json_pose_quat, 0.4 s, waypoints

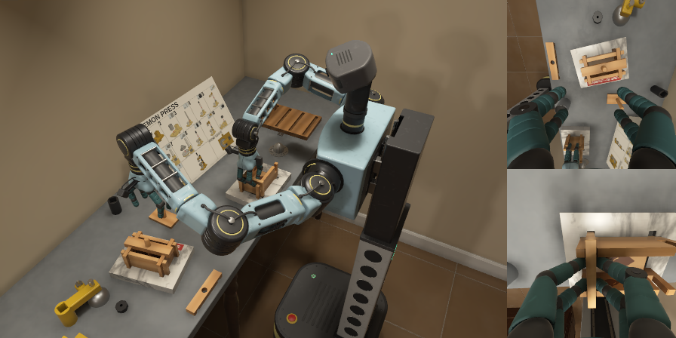R 370 44 87, -6 -2 -100, -2 -100 2, 5, tips 19 -11 130, 19 10 130, -19 11 131, -19 -11 131. L 462 432 282, 0 0 -100, 100 -1 0, 70, tips 19 43 131, 19 -43 131, -19 -43 131, -19 43 131. Base. Camera -170 977 1113, 37 -65 -67, -88 -48 -1
{"right": {"position": [0.370, 0.044, 0.087], "rotation": [0.010, 0.999, -0.010, -0.031], "gripper": 0.005, "thumb": [0.019, -0.011, 0.130], "index": [0.019, 0.010, 0.130], "middle": [-0.019, 0.011, 0.131], "ring": [-0.019, -0.011, 0.131]}, "left": {"position": [0.462, 0.432, 0.282], "rotation": [0.001, 0.711, 0.703, -0.003], "gripper": 0.070, "thumb": [0.019, 0.043, 0.131], "index": [0.019, -0.043, 0.131], "middle": [-0.019, -0.043, 0.131], "ring": [-0.019, 0.043, 0.131]}, "base": [0.000, 0.000, 0.000]}

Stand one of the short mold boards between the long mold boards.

{"right": {"position": [0.373, 0.045, 0.082], "rotation": [0.008, 1.000, -0.011, -0.020], "gripper": 0.000, "thumb": [0.019, 0.009, 0.119], "index": [0.019, -0.021, 0.109], "middle": [-0.019, -0.021, 0.109], "ring": [-0.019, 0.021, 0.111]}, "left": {"position": [0.462, 0.431, 0.282], "rotation": [0.000, 0.714, 0.700, 0.002]}, "base": [0.000, 0.000, 0.001]}
